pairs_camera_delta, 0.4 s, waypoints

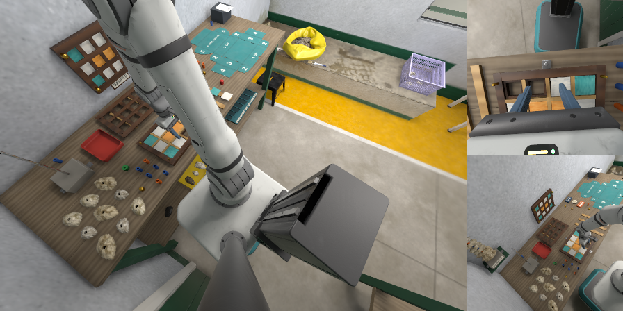R -235 -113 708, 19 47 86, -49 81 -33, 56. Base. Camera 1486, 0 -41 -91

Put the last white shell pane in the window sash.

position x=+93 y=-135 z=+48 rotation rx=+2.1 ry=-5.5 rz=+3.0 | base forward=+0 left=+0 turn_left=+0.0
